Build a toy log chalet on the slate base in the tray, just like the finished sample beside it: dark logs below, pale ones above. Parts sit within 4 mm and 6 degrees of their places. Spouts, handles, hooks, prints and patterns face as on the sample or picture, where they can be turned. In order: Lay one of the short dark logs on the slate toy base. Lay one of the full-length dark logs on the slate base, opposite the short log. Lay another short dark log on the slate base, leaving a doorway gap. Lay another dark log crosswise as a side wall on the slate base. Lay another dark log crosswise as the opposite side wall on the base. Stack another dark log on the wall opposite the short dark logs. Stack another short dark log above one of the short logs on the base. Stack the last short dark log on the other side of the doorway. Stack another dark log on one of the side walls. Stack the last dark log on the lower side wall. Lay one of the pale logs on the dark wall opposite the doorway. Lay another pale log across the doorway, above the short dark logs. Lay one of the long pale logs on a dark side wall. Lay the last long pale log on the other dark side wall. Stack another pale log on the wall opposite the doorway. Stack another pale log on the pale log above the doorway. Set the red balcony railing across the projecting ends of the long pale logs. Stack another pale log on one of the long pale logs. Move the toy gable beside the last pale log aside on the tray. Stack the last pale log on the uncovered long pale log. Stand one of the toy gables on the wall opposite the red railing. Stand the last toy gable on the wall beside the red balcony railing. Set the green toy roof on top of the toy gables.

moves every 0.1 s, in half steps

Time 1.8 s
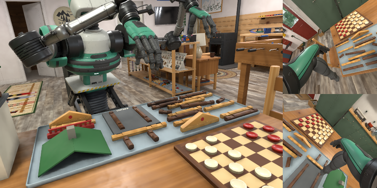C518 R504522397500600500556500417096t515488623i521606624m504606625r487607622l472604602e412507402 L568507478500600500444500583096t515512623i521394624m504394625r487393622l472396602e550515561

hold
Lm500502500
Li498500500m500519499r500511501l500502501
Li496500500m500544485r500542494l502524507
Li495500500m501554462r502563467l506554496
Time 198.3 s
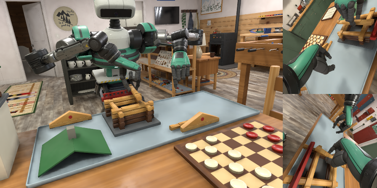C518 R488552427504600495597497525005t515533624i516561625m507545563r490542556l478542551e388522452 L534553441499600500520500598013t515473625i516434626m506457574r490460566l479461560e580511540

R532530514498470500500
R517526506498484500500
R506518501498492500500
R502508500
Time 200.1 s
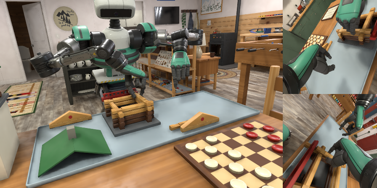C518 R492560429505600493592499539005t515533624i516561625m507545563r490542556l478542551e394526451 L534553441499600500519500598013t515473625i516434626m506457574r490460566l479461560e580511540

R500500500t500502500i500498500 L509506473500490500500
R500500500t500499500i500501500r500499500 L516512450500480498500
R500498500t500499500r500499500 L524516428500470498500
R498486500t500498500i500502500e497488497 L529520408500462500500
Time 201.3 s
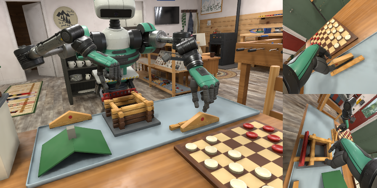C518 R467544414503600496600497491013t515527624i515567626m506543571r490540562l478540556e375518457 L548563398499600501460499592013t515473625i516433626m506457574r490460566l479461560e553513505

R415478450504546501500m500499504r500500502l501500502
R417482451504546501500r500500502
R421484454503544503500m500501502r500500502l500500502
R433486461503536503500m500501501r500500502
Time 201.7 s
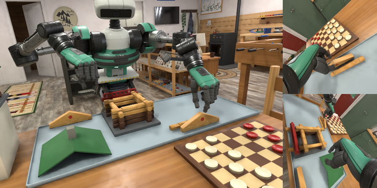C518 R449540404501600499591499459013t515527624i515567626m506543574r490540565l478540558e365515463 L548563398499600500460500591013t515473625i516433626m506457574r490460566l479461560e553513505

R448490469503528503500e480484516
R466494479501520502500
R480494489500512500500l501499501
R491498496 L500500500
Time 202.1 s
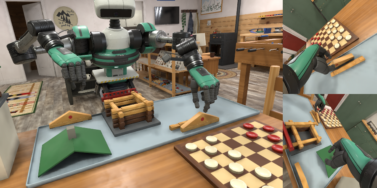C518 R442539400501600500585500448014t515527624i515567626m506544574r490540566l479539560e362513466 L548563398499600500460500591013t515473625i516433626m506457574r490460566l479461560e553513505

hold
hold
hold
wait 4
L498504501
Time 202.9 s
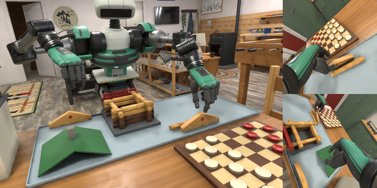C518 R443539400500600500585500448014t515527624i515567626m506544574r490540566l479539560e362513466 L548563398499600500460500591013t515473625i516433626m506457574r490460566l479461560e552513505

L497512503
L498522501
L500528500
L500528500
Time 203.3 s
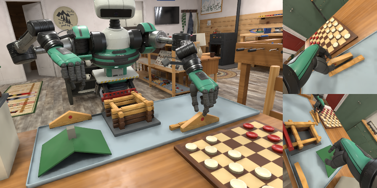C518 R443539400500600500585500448014t515527624i515567626m506544574r490540566l479539560e362513466 L548568398499600500460499591013t515473625i516433626m506457574r490460566l479461560e552515505

L500522500
R500498502 L500514500
L500508502
hold
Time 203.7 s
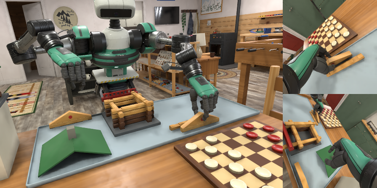C518 R443539400500600500585500448014t515527624i515567626m506544574r490540566l479539560e362513466 L548571398499600500460499591013t515473625i516433626m506457574r490460566l479461560e552517505

hold
L500500500
hold
Lt500497500i500504500
Lt500494500i500506500
Li500506500
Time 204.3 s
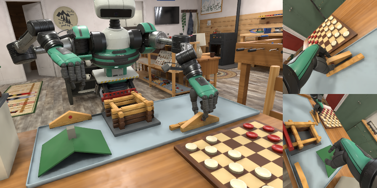C518 R443539400500600500585500448014t515527624i515567626m506544574r490540566l479539560e362513466 L548572398499600500460500591009t515470625i516436626m506457574r490460566l479461560e552517505

Lt499495500i500507500
Lt500499499i500503499
Lt501494498i501507497m500500499r500500499l500500499
L500498502t501490497i501509497m501500497r500500497l500500497
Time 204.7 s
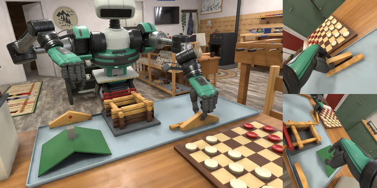C518 R442539400500600500585500448014t515527624i515567626m506544574r490540566l479539560e362513466 L548572398499600500460500591006t515469624i516439626m506457574r490460566l479461559e552517505

L500488502
L498474508m500500497r500500497l501500497
L491462529m500500497r500500497
L483458552m500500497l501499498
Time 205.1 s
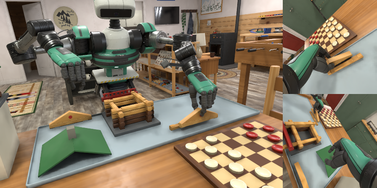C518 R442539400501600500585500448014t515527624i515567626m506544574r490540566l479539560e362513466 L547567401499600500460500591005t515468624i515439626m506456570r490460562l479461556e555515507

L478472573m500500497r500500497l500499498e560482550
L473492586e560488558
L475510578m500500497r500499497l500500498
L481522559
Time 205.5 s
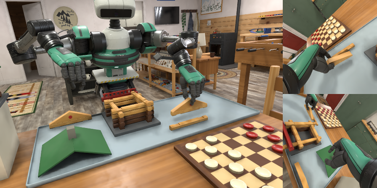C518 R443538400501600500585500448014t515527624i515567626m506544574r490540566l479539560e362513466 L542564417500600499459501591005t515468624i515439626m507456567r490460559l479460553e567513518

L488526534m500500497r500499498l500499498
L494520515
L499510506
L500504502m500499498r500499499l500499499
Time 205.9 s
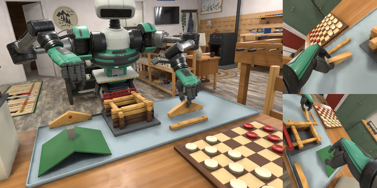C518 R443539400500600500585500448014t515527624i515567626m506544574r490540566l479539560e362513466 L540568421500600500459500591005t515468624i515439626m507456564r490459557l478459552e569515521

hold
hold
hold
L498500500498500500500
L498502500
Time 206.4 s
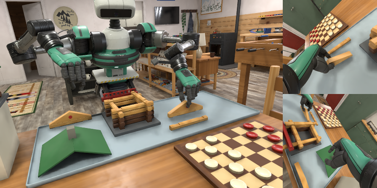C518 R443539400500600500585500448014t515527624i515567626m506544574r490540566l479539560e362513466 L540569421500600500459500591006t515468624i515439626m507455563r490458556l478458551e569515521

L498506501
L498508501
L500506500
L500504500
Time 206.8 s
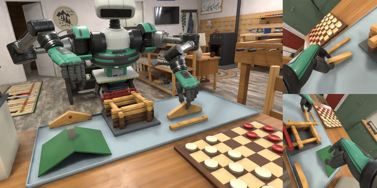C518 R443539400500600500585500448014t515527624i515567626m506544574r490540566l479539560e362513466 L540570421500600499459500591006t515468624i515439626m507455563r490458556l478458551e569516521

L500504500
hold
hold
hold
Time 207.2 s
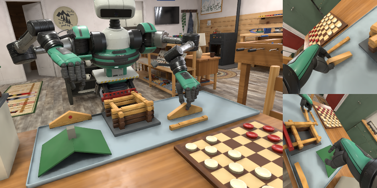C518 R443539400500600500585500448014t515527624i515567626m506544574r490540566l479539560e362513466 L540571421500600499459501591006t515468624i515439626m507455563r490458556l478458551e569516521

R495504505500506500500 L500500502t500496499i500504499
R489514510500510500500 Lt499500500i500501500
R479528520500520500500 Lt500501500i500499500
R468540529500528500500 L500496500t500502500i500498500
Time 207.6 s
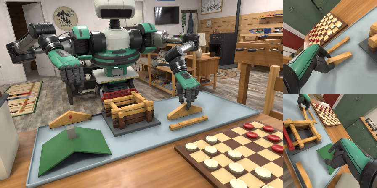C518 R440542402500600500581500441014t515527624i515567626m506544574r490540566l479539560e358513469 L540571421500600499459501591007t515469625i515438626m507455563r490458556l478458551e569517521

R460550538500538500500 L500482500i500498500
R455558542500542500500 L500466500t500503500i499497500
R454560544500542500500 L500452490t500504500i499495500m500501504r500500503l501502502
R457556541500540500500 L498448475t500503500r500501504l500501503e486474480
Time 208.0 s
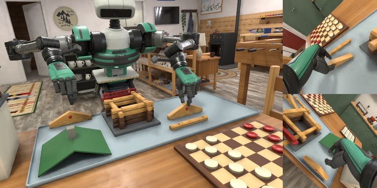C518 R431554411500600499560499420014t515527624i515567626m506544574r490540566l479539560e348510481 L540565421500600499459501591012t515473625i515435626m507456564r490458557l478459551e569514520

R463548534500534500500 L495472443m500501508r500503504l501502506e465482458
R471538526500528500500 L495504419i500500499r500501506l500501504
R482526516502518500500 L494538422
R489516510502510500500 L498556442m499500502l500500502
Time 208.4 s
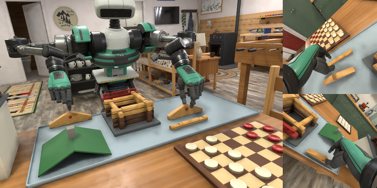C518 R424562416500600499542499409014t515527624i515567626m506544574r490540566l479539560e344508488 L539565406499600500460500591014t515474624i515433625m507457571r490460564l478460557e559514510

R495506505 L499550469m499500502r500500502
R499500504500502500500 L500534490m500500502l500500502
L500516500m500499502
L500506500
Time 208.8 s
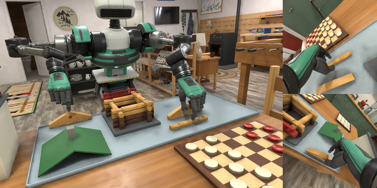C518 R424563417500600499540499408014t515527624i515567626m506544574r490540566l479539560e344507489 L539573402499600500459500591014t515474624i515432625m506457573r490460566l478460559e554518507

Ll501501501
hold
R500498500
L500500502
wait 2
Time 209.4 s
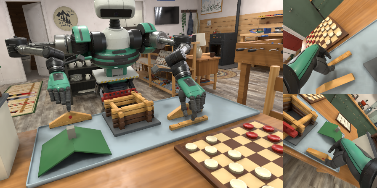C518 R424563417500600500540499408014t515527624i515567626m506544574r490540566l479539560e344507489 L539573402499600499459500591015t515474624i515432625m506456574r491460566l479461560e554518507

L500508500t500499500i500501500
L500516502501500502500t501495499i501504499l500500499
L500522502t500499500i500501500l500499500
L502520500t500497500i500502500
